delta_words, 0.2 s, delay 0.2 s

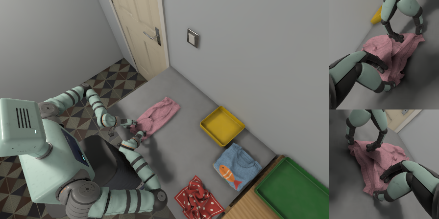R -252 964 314, 3 100 5, 38 -6 92, 31, tips 12 18 104, 18 61 105, 4 61 105. L -328 965 398, 9 100 3, -95 9 -31, 32, tips 13 -17 104, 18 -61 105, 4 -62 105. Base. Camera 983, -10 88 47, 99 11 0

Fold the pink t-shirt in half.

R down 6 tipaway 0 open 1t500500500i500500500m500500500 L down 5 close 1t500499500i500500500m500500500 B500500500
